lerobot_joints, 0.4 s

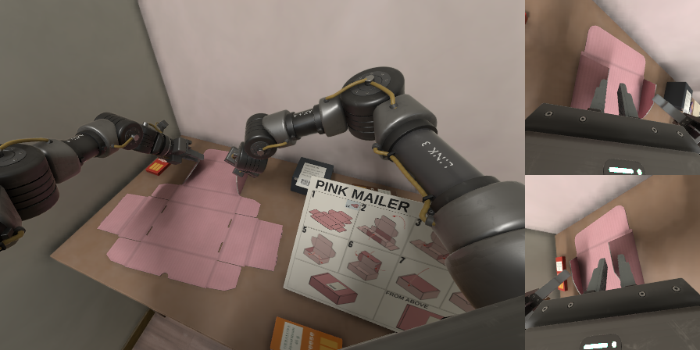R joints 94 10 -118 86 -45 -33 18, 687 -58 70, 68 12 -73, -39 -78 -49, 20. L joints 85 14 -105 45 -34 26 -63, 758 83 73, 30 -62 -73, -40 -77 49, 20. Torso joints 696. Base. Camera 126 -18 594, 68 -15 -72, -22 -98 0
{"right_j1.pos": 94.4, "right_j2.pos": 9.6, "right_j3.pos": -118.1, "right_j4.pos": 86.2, "right_j5.pos": -44.6, "right_j6.pos": -33.3, "right_j7.pos": 17.9, "right_grip.pos": 19, "left_j1.pos": 84.5, "left_j2.pos": 14.1, "left_j3.pos": -104.6, "left_j4.pos": 45.4, "left_j5.pos": -33.8, "left_j6.pos": 26.3, "left_j7.pos": -62.8, "left_grip.pos": 18, "t1.pos": 696.1, "forward.pos": 0.0, "left.pos": 0.0, "turn_left.pos": 0.0}

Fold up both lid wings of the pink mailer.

{"right_j1.pos": 90.4, "right_j2.pos": 7.2, "right_j3.pos": -119.1, "right_j4.pos": 80.3, "right_j5.pos": -40.3, "right_j6.pos": -33.3, "right_j7.pos": 14.6, "right_grip.pos": 19, "left_j1.pos": 81.0, "left_j2.pos": 11.8, "left_j3.pos": -105.0, "left_j4.pos": 42.5, "left_j5.pos": -31.5, "left_j6.pos": 25.9, "left_j7.pos": -63.3, "left_grip.pos": 19, "t1.pos": 695.6, "forward.pos": 0.0, "left.pos": 0.0, "turn_left.pos": 0.0}
